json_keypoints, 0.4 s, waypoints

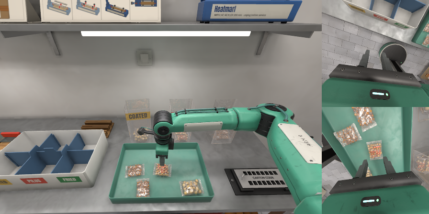R 492 -73 916, 0 0 -100, 97 -23 0, 48. L 329 471 1125, 15 0 -99, 2 -100 0, 36. Base. Head -9 34. Camera 141 -11 1439, 81 -12 -57, -15 -99 0
{"right": {"points": [492.0, -73.2, 1035.6, 459.2, -65.8, 915.6, 525.0, -81.2, 915.7]}, "left": {"points": [311.2, 471.3, 1244.0, 329.2, 443.4, 1125.4, 328.2, 499.0, 1125.2]}, "base": [0.0, 0.0, 0.000], "head": [-0.150, 0.601]}

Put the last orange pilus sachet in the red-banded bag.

{"right": {"points": [490.1, -72.2, 953.1, 458.4, -63.9, 832.9, 523.6, -81.6, 833.4]}, "left": {"points": [311.5, 471.2, 1243.9, 329.5, 443.4, 1125.3, 328.5, 499.0, 1125.1]}, "base": [0.1, 0.0, 0.000]}
